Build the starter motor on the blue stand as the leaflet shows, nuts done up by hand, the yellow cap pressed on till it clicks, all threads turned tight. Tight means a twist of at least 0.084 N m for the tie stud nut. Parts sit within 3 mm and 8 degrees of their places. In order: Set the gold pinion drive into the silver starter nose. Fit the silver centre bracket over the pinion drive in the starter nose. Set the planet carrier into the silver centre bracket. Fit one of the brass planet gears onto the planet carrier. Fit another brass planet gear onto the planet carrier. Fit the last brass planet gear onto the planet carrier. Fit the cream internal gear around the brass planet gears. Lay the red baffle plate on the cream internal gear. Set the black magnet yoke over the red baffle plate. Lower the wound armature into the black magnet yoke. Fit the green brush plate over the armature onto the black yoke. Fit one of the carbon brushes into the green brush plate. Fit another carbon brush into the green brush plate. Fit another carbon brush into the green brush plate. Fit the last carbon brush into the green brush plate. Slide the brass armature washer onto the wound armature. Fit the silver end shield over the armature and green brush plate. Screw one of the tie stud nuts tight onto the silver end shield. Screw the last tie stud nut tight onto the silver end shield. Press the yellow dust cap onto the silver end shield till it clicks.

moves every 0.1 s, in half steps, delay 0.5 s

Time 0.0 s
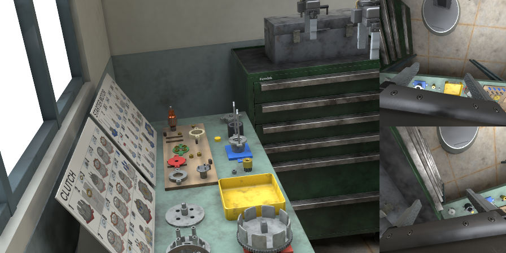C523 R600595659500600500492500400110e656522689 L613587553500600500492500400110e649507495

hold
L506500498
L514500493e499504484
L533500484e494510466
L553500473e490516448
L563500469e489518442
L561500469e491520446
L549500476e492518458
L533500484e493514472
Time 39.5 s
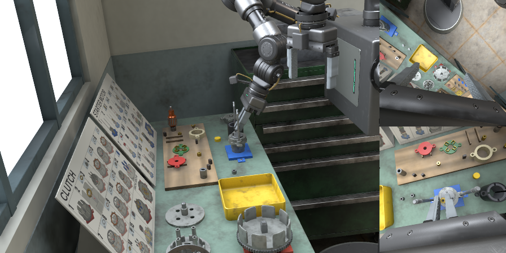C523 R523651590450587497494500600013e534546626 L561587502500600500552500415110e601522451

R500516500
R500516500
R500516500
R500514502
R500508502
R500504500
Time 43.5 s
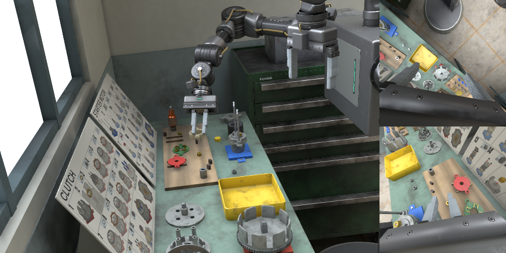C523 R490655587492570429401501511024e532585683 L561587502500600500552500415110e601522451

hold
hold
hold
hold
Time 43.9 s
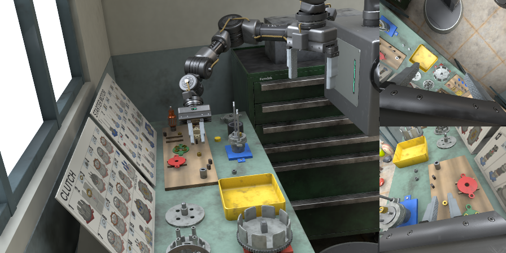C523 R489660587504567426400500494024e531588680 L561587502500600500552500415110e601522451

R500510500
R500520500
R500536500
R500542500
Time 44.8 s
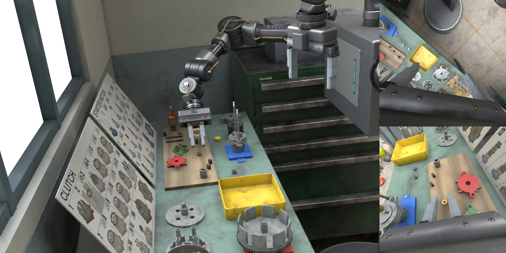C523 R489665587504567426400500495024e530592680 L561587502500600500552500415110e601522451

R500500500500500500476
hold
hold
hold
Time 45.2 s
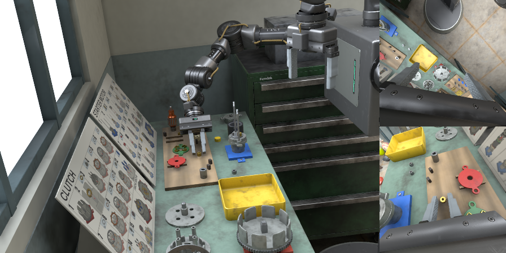C523 R489669587504567426400500495024e530594679 L561587502500600500552500415110e601522451

hold
hold
R500484502
R502464502
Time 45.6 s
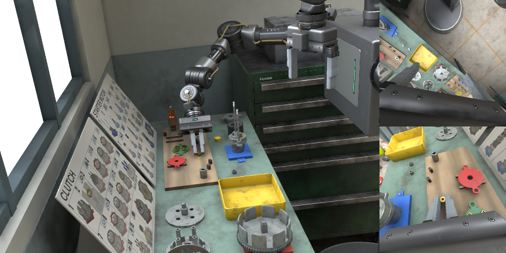C523 R489669587504567426400500495013e530594679 L561587502500600500552500415110e601522451

R514434503500496500500
R530414505500492500500
R546400508500490500500
R559402511500488500500e530432537
R569406515500488500500e534434534
R577412516500488498500
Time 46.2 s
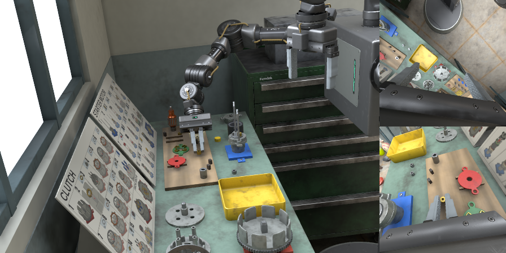C523 R490665587504567426400500495013e531590681 L561587502500600500552500415110e601522451

R585420518500488498500
R587430518500486498500
R583452516500488500500
R571482515500490500500
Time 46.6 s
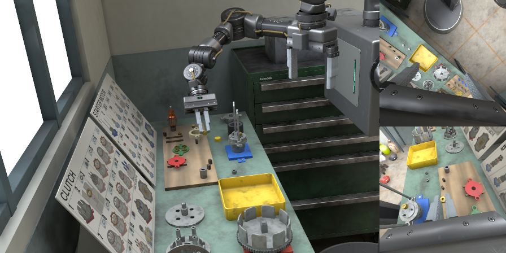C523 R499646589508567426401499488013e536577688 L561587502500600500552500415110e601522451

R549528510
R524564505
R508588502e484542495
R502590502e481544489
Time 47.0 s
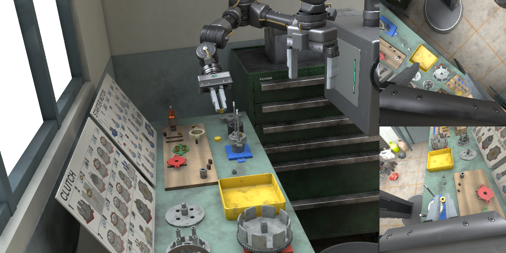C523 R515631593515567427402500480013e544569696 L561587502500600500552500415110e601522451

R500570500e486534493
R500544500
R500522500
hold
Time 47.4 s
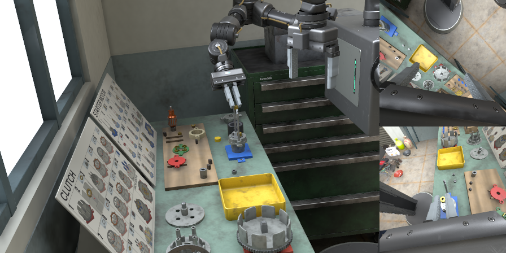C523 R524637595517567428403500477013e545575698 L561587502500600500552500415110e601522451

hold
hold
hold
hold
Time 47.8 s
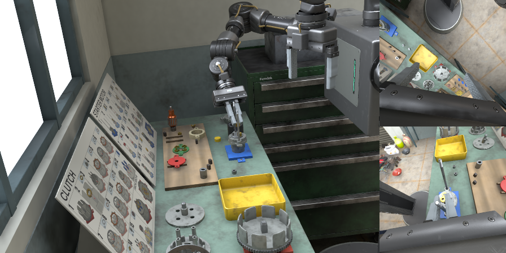C523 R524650595517567428403500477013e542580697 L561587502500600500552500415110e601522451

hold
R500504502
R500510502
R500516502
R500518500
R500516500
R500516500
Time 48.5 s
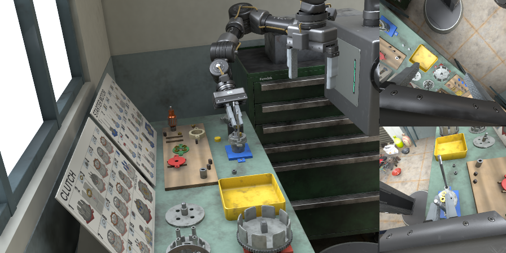C523 R524651595517567428403500477013e542580697 L561587502500600500552500415110e601522451

hold
hold
hold
hold
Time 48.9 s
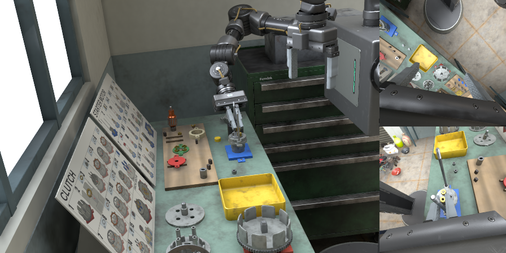C523 R524654595517567428403500477013e542582697 L561587502500600500552500415110e601522451

hold
R500500500500500500510
R500500500500500500505
hold
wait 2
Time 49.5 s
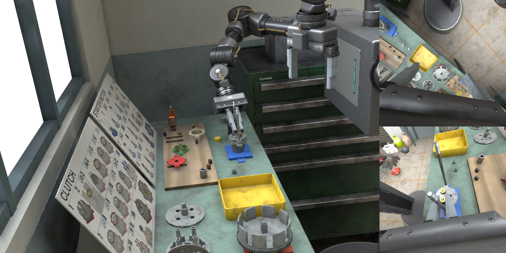C523 R524655595517567428403500477013e542583697 L561587502500600500552500415110e601522451

hold
R502484500
R500464500
R500432500
R500408500
R500392500e522438507
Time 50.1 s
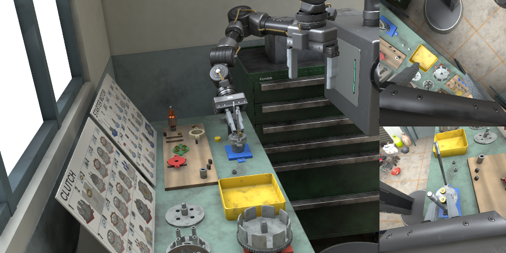C523 R524655595517567428403500477018e542583697 L561587502500600500552500415110e601522451

R500394500e522440505
R490414504500506498500e522454509
R477440511500516498507
R457474522502538500500
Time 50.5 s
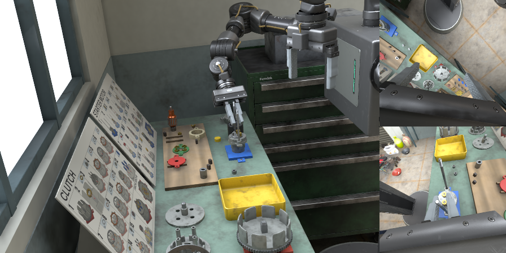C523 R524643595517567428403500477018e544577699 L561587502500600500552500415110e601522451

R441498531502558500500
R438516533504572500500
R438524535504580500500e517502515
R440528535506582500500
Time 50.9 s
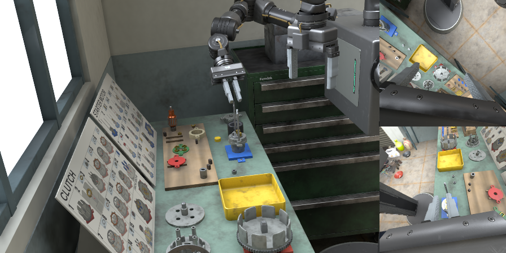C523 R522626596514567427402500482020e548568700 L561587502500600500552500415110e601522451

R442528535504584498500
R444530537504582498500
R446532539504582498500e463466448
R448534541506582496500
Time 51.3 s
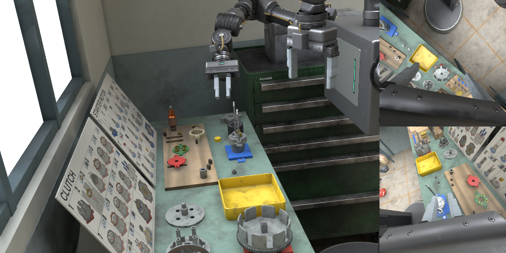C523 R510628602481569430404501526025e553569705 L561587502500600500552500415110e601522451

R450534538504582496500
R454534538504582496500
R456536540504584496500
R456536540504584496500e443462349
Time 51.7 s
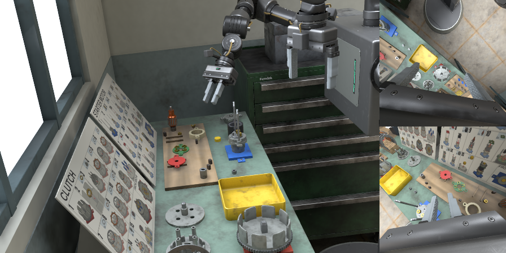C523 R500633608452571448427501569025e551567703 L561587502500600500552500415110e601522451

R458536540502584496500e451480352
R462536540502584496500e458500368
R466536542502584494500e462520384
R468538542500584494500e471520387
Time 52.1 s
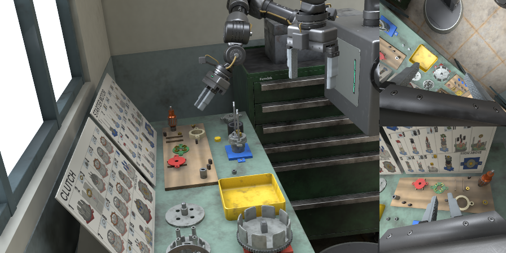C523 R489640617434574487482501598025e538557679 L561587502500600500552500415110e601522451

R468538538500582496500e477528397
R470538536498584496500e476546411
R474538533498582496500e478558419
R475534529498576498500e484556423
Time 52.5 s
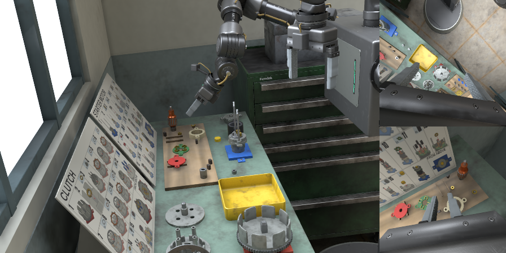C523 R481647625439576524537501593025e530556654 L561587502500600500552500415110e601522451

R477532525498568498500e487564433
R483522517498550500500e490556450
R490514510498532500500
R496506504498516500500
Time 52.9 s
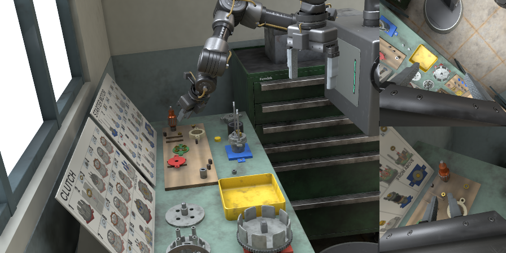C523 R475655632463578551581500558025e525564637 L561587502500600500552500415110e601522451

R498502502
hold
hold
hold
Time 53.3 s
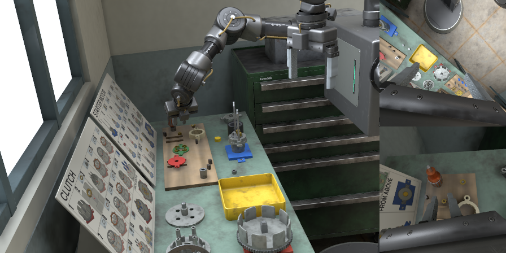C523 R472660636485579560597500525025e523574626 L561587502500600500552500415110e601522451

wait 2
R500508500
R500520500
R500534502
R500540502
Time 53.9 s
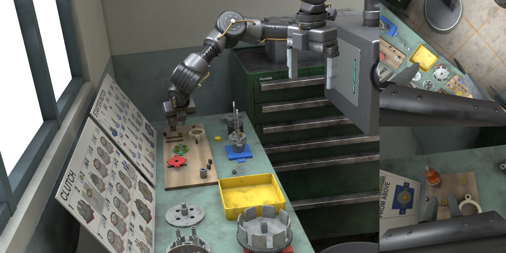C523 R471660636486579560597500523025e523575625 L561587502500600500552500415110e601522451

R500534500
R500524500
R500512500
hold
hold
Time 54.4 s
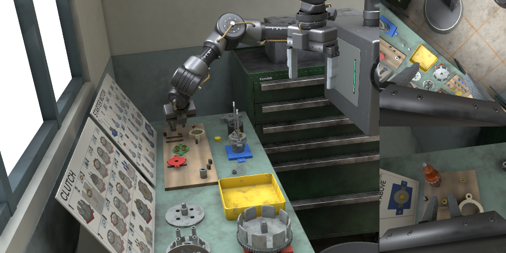C523 R471665636486579560597500523025e523580625 L561587502500600500552500415110e601522451

R500498500502500500475
hold
hold
hold
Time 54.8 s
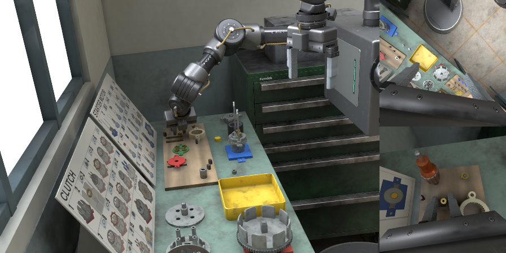C523 R471669636486579560597500523025e522582624 L561587502500600500552500415110e601522451

hold
hold
hold
hold
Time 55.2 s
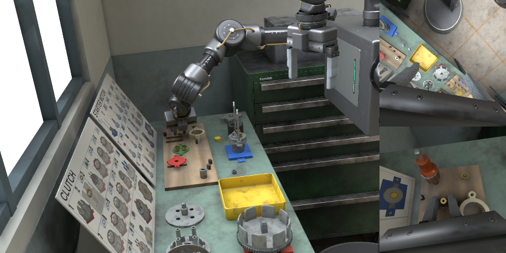C523 R471669636486579560597500523017e522582624 L561587502500600500552500415110e601522451

R502486500
R504468498500496500500
R515442485500484500500e511430517
R531424468498468500500e521394519
R548418452498450500500e531376525
R559424443500436500500e538382530
R567432435500428500500e541396526
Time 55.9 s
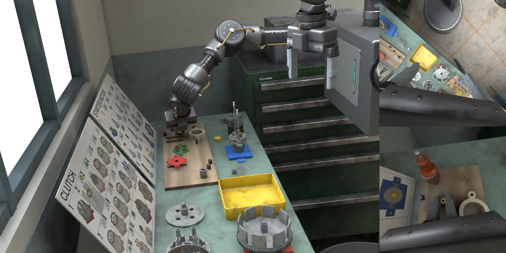C523 R472667636486579560597500523013e523580625 L561587502500600500552500415110e601522451

R569440433500428498500
R573446428500428498500
R574450424500428498500
R578454422500428498500
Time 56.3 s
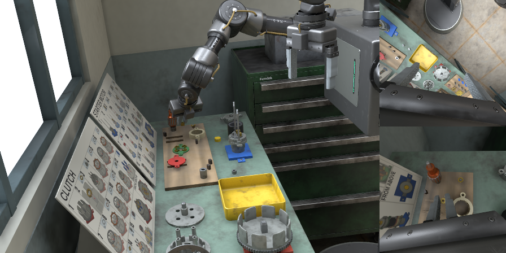C523 R478653629471579554588500547013e528558629 L561587502500600500552500415110e601522451

R580458420500428498500
R578464424500432498500
R577470426500438500500e530462503
R567484437500456500500e523472483
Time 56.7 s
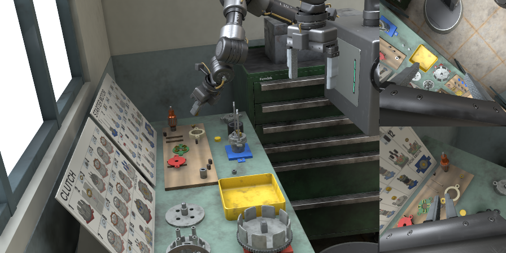C523 R492641616448578534556500583013e536542634 L561587502500600500552500415110e601522451

R556500449500474500500e514484463
R533526468500488498500e496510460
R513548485e478530459
R502572498
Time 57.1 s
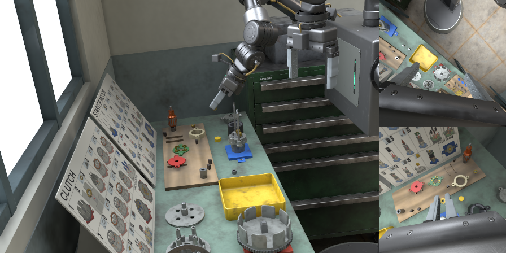C523 R508633601439579507511500599013e543533636 L561587502500600500552500415110e601522451

R500582502
R500570502
R500546500
R500520500
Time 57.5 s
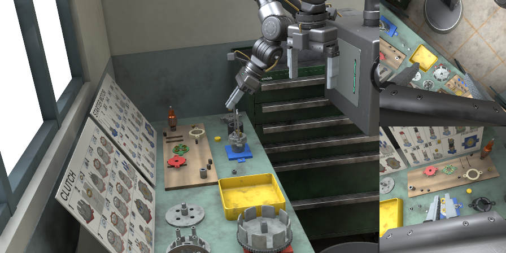C523 R517634592438579497494499600013e543534628 L561587502500600500552500415110e601522451

hold
hold
hold
hold
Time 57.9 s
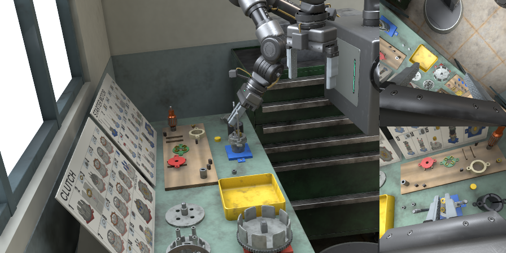C523 R517649592439579497494500600013e536545621 L561587502500600500552500415110e601522451

hold
hold
R502504500
R500510500500500502500
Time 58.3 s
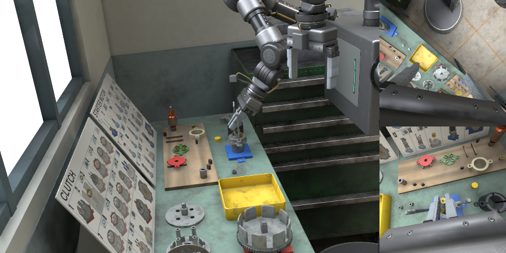C523 R517650592439579497494500600013e536546620 L561587502500600500552500415110e601522451

R500514500
R500516500
R502518500
R500516502
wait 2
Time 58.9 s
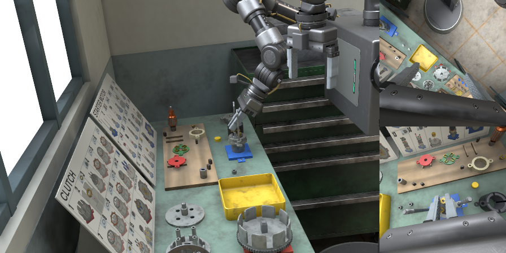C523 R517652592438578497494500600013e535547619 L561587502500600500552500415110e601522451

R502500500
hold
hold
hold
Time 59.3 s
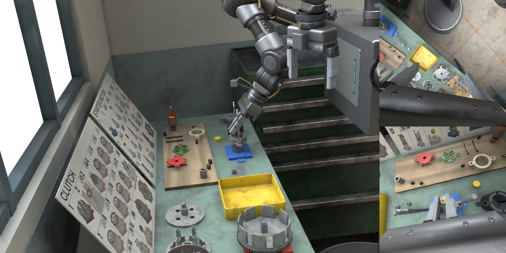C523 R517655592438578497494500600013e534550617 L561587502500600500552500415110e601522451

R500500500500500500510
R500500500500500500506
hold
hold
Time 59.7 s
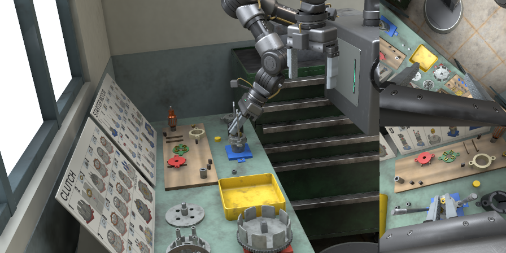C523 R517655592438578497494500600013e534550617 L561587502500600500552500415110e601522451

hold
hold
hold
hold
R500484500
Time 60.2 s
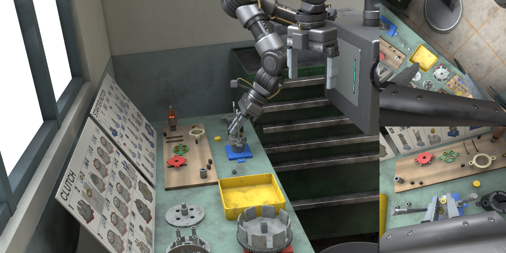C523 R517655592438578497494500600019e534550617 L561587502500600500552500415110e601522451

R500466500
R500436500e530436535
R498414502e542422550
R490410504500496500500e541426570
R478426509500488500500
R453452516498470502500
R429478527498452506540
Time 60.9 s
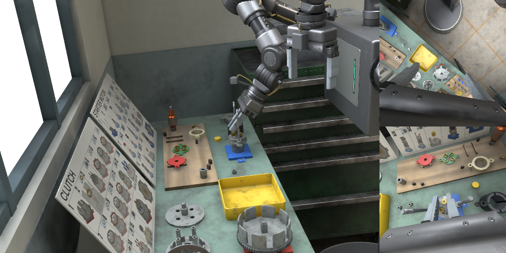C523 R517649592438579497494499600019e537544620 L561587502500600500552500415110e601522451

R422500538496442508540
R428514544496440508540
R436522547494440508540
R444528549494438508532e543630680
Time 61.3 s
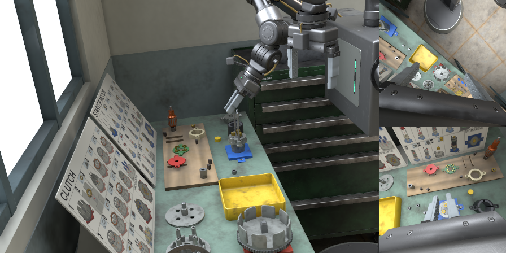C523 R513633594438578491485499599019e542535639 L562587502500600500552500415110e601522451

R451534554494436508500e555616648
R457542562492430508500e558600613
R463552572490424506500
R474560577488420507500
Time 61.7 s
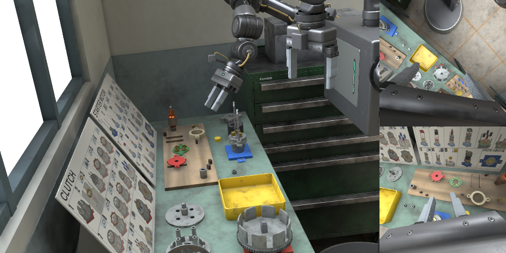C523 R499635601444575466448500586051e540556681 L561587503500600500552500415110e601522451

R484566579488422505500
R493564566490430504500
R498558546492442502500
R503546526494458502500
